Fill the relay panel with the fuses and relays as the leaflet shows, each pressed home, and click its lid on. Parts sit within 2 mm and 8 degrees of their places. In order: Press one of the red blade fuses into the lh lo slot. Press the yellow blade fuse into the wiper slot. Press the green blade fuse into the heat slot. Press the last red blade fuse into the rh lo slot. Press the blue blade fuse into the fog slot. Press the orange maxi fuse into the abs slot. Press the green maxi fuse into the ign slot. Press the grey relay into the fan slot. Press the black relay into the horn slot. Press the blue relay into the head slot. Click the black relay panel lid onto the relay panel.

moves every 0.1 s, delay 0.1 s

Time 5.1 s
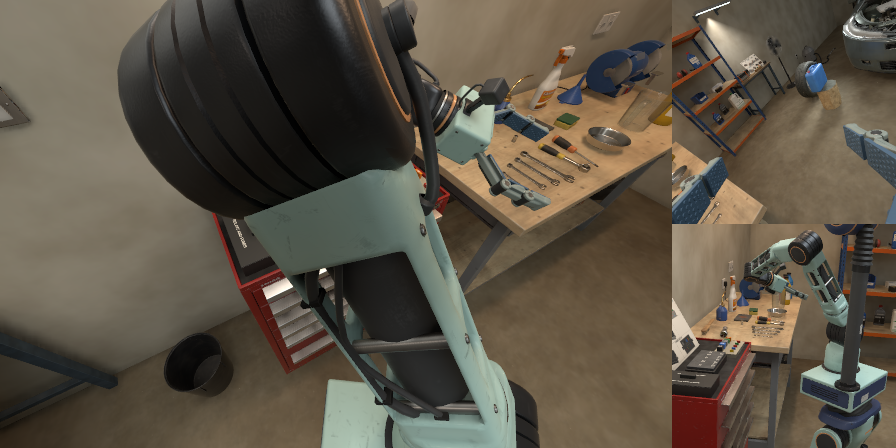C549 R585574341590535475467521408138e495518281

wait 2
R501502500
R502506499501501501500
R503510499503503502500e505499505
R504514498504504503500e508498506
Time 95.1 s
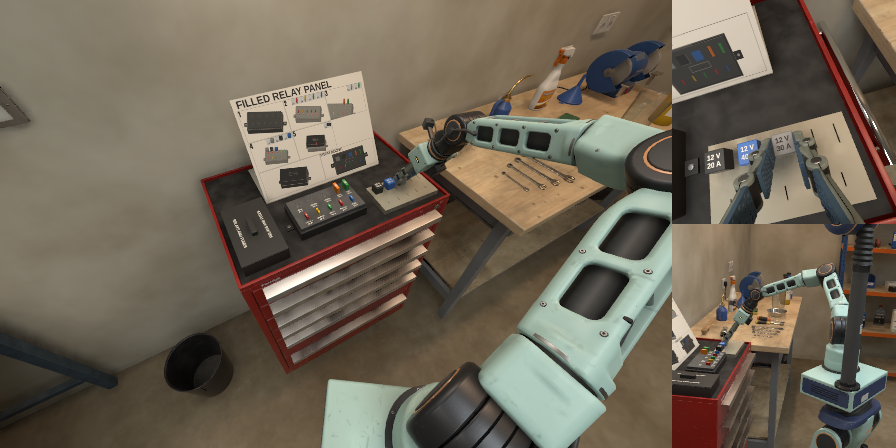C549 R555643420476585546589500546025e597554309

R496476498
R490475496
R476475490
R463477485
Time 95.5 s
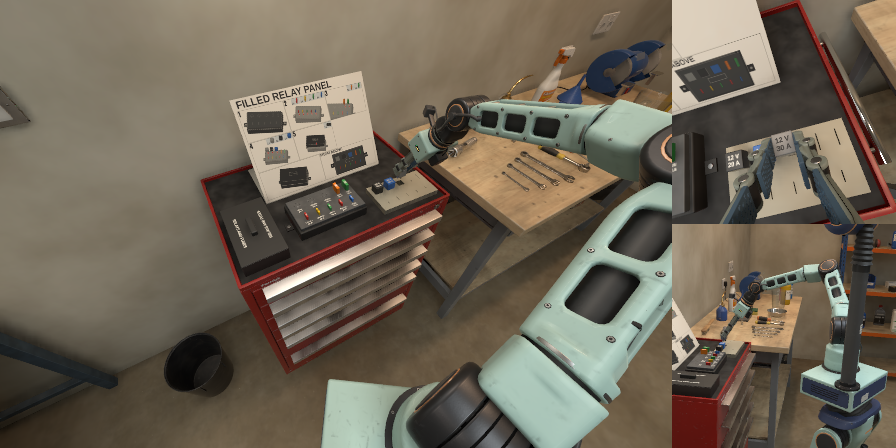C549 R547631418476585547589500545025e594547306

R455482482
R453488481
R452492480499499500500e473474498
R451494480e472477499
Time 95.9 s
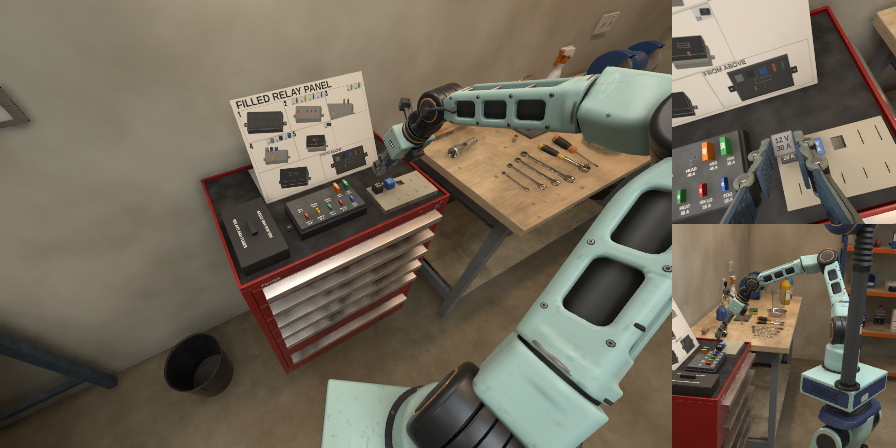C549 R527626410476586546589500546025e584535305

R450496480500499500500
R451497480500499500500
R452498480
R452500480
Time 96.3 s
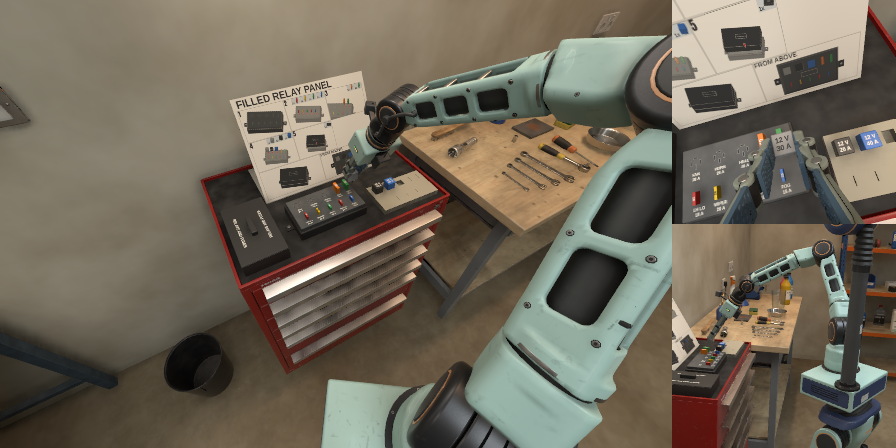C549 R508625402476585546588499547025e571527305

R451502480500499500500
R452503480
R453505480
R456506482
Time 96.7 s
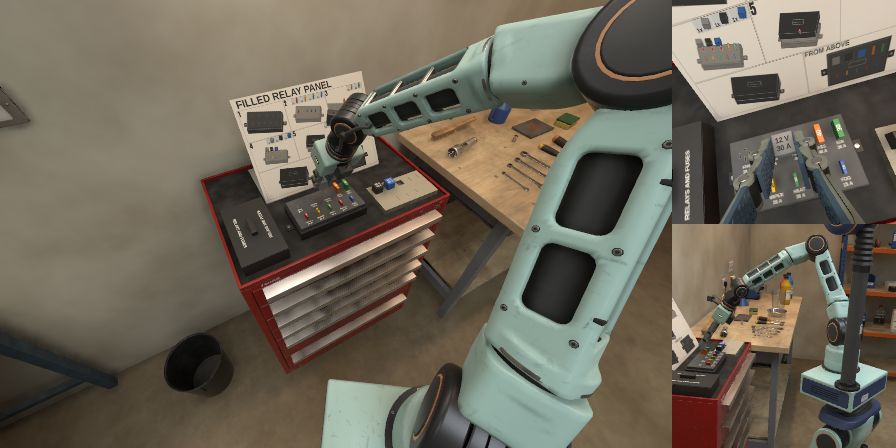C549 R487626394476585546588499547025e556522306

R463508485
R473510489
R485511494
R494512497
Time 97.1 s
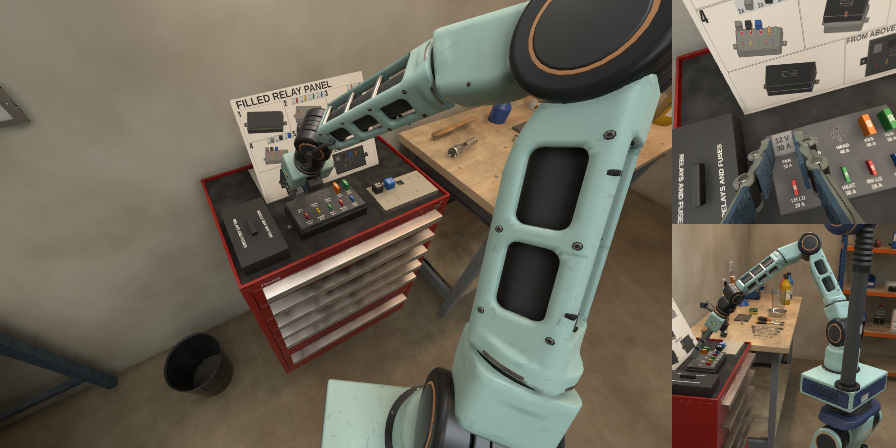C549 R475631389476585546588499547025e546521308

R499508499
hold
R500500500
hold
hold
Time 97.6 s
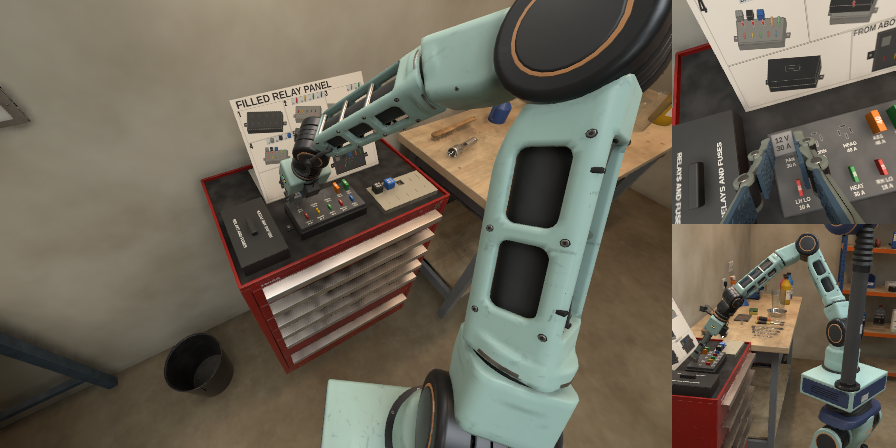C549 R475633389476585546588500548025e545521309

R500502501
R500504501
R500506501
R500506500
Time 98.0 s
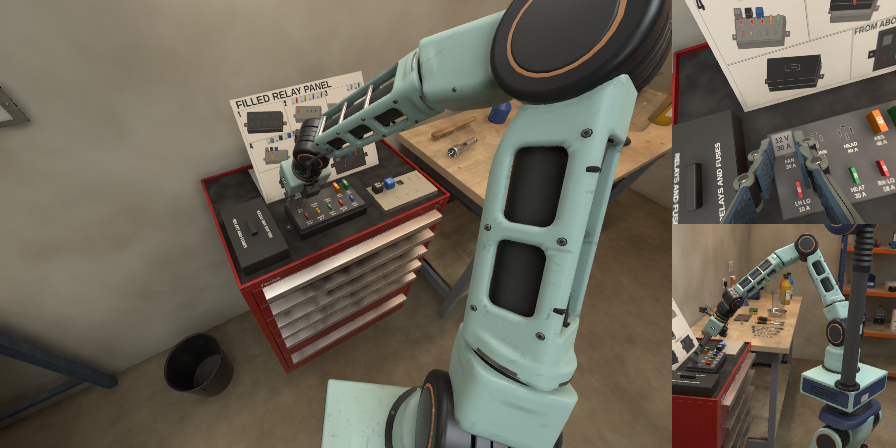C549 R475634389476585546588499548025e545522310

R500507500
R500508500
R501510500
R501512500
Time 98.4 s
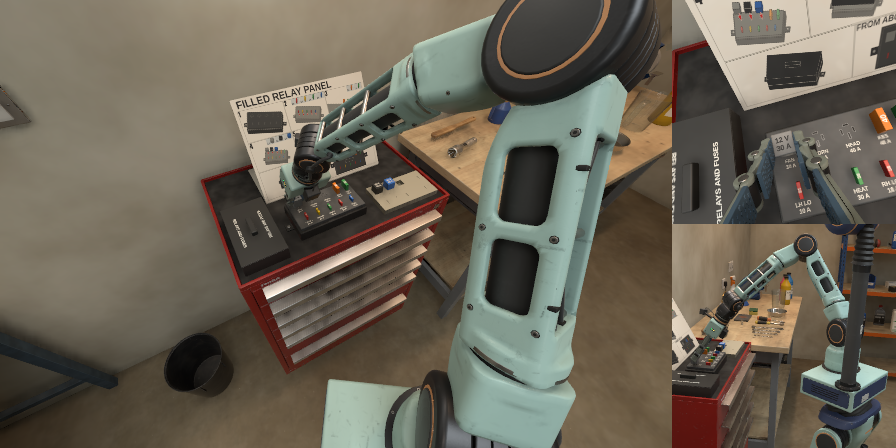C549 R474636389475585547588499548025e543522311

R501514500
R501517501498500499500
R501520501
R501522501
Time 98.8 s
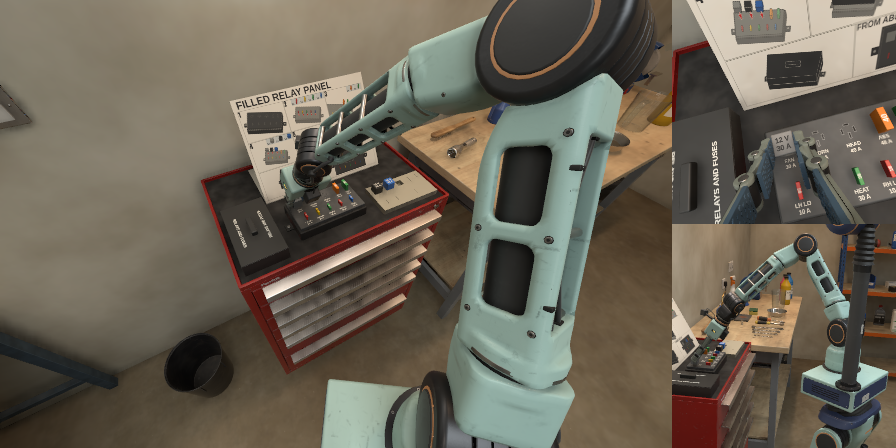C549 R474637390475584548588499548025e542522311

R501522501
hold
hold
R501510500
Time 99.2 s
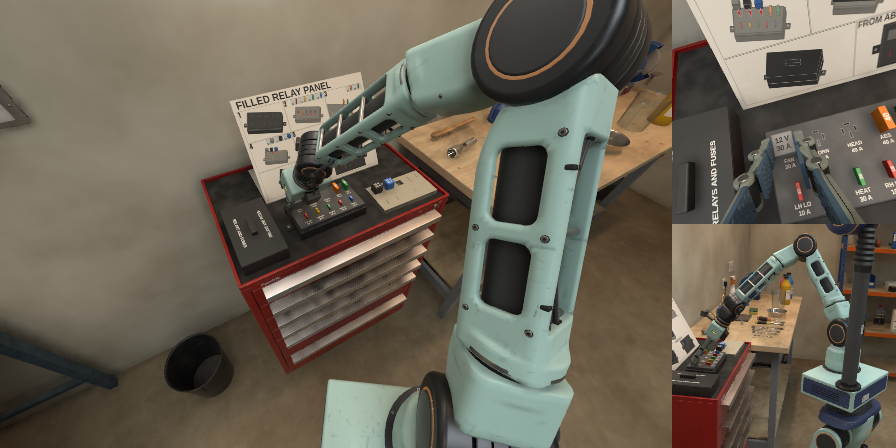C549 R474637390475584548588499548025e541522311

R500503500497500499510
R500501500497500499506
hold
hold
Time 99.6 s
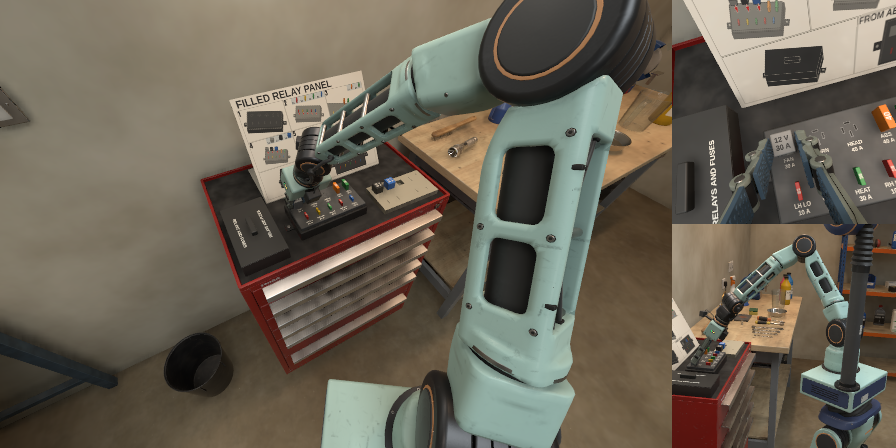C549 R474637389475586545588500548032e544523311

hold
hold
R501492500
R502484500
R507482501
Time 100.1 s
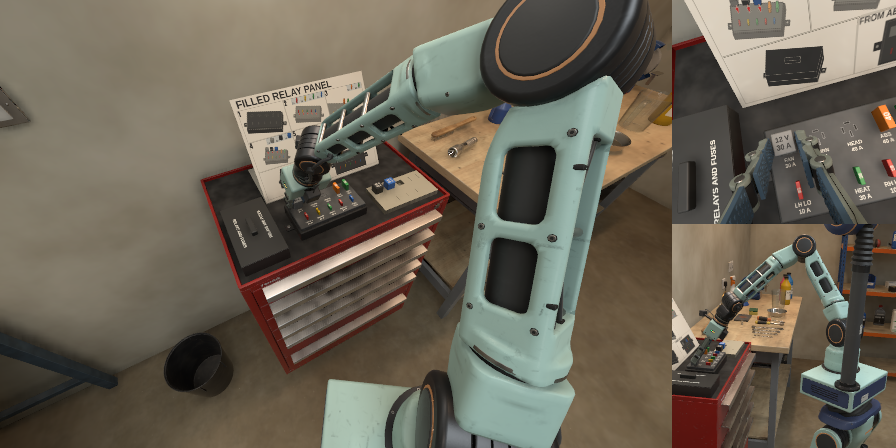C549 R475635388475586545588500548032e546522309

R514486504
R528491508
R540495511
R547498512500501500500
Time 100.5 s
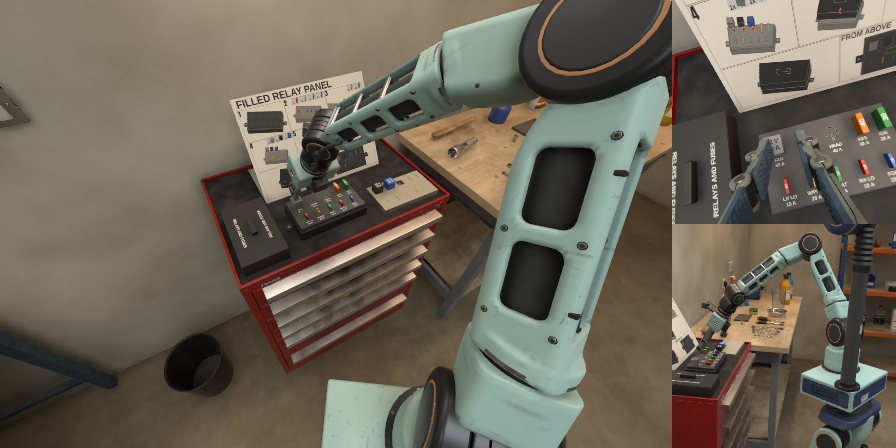C549 R484630391476586545588500548032e555521306

R549500513
R549502513
R550503514500501500500
R551505514
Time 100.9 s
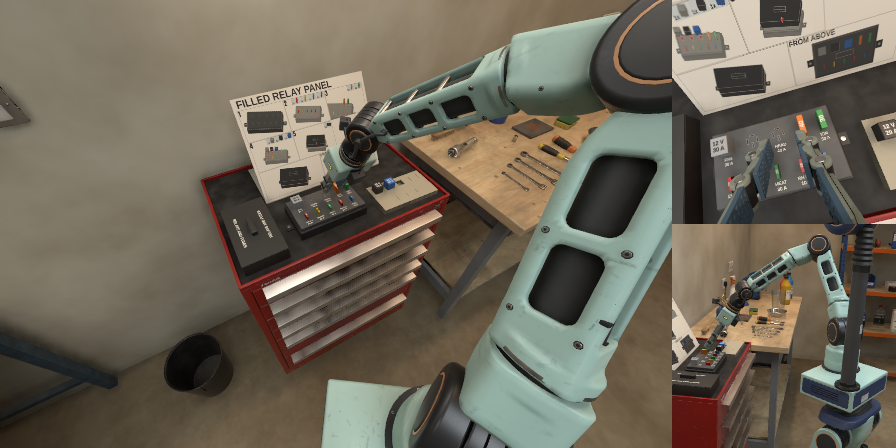C549 R505630396476586545588500547032e569525304

R549506514
R548508515
R545509515500501500500
R540511514
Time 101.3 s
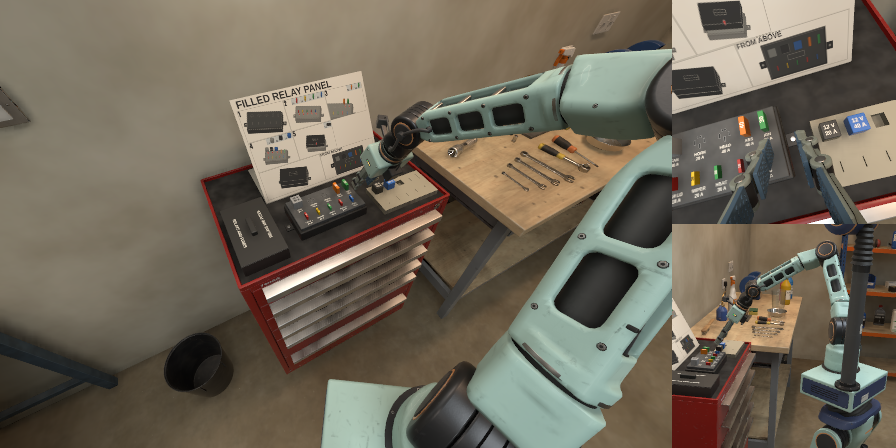C549 R526633402476586546589500547032e583533302

R530511513
R516512511
R505512507
R500507504
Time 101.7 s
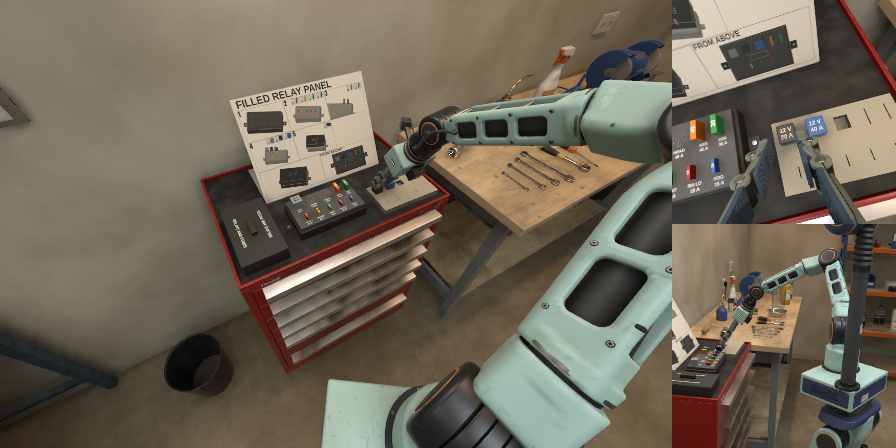C549 R537638407476586545589500546032e588539305

hold
hold
hold
R499502501
